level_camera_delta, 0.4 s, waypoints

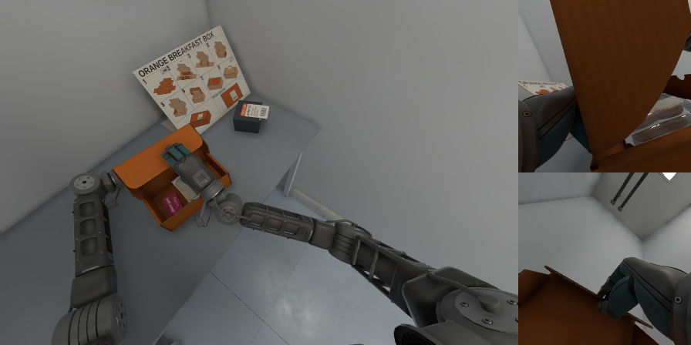R -247 415 289, -76 8 64, -7 -100 5, 4, tips 16 34 123, 21 52 126, 4 53 126, -13 53 123. L -321 581 337, 55 79 28, -51 58 -63, 60, tips 15 -9 124, 21 -84 126, 4 -85 125, -12 -85 122. Base. Camera 1434, 0 87 50, 100 0 0

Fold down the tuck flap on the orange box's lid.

R510477489482499480535t500482501i501527497m500516498r500525500 L500501499500500500501t500500500i500500500m500500500r500500500 B500500500
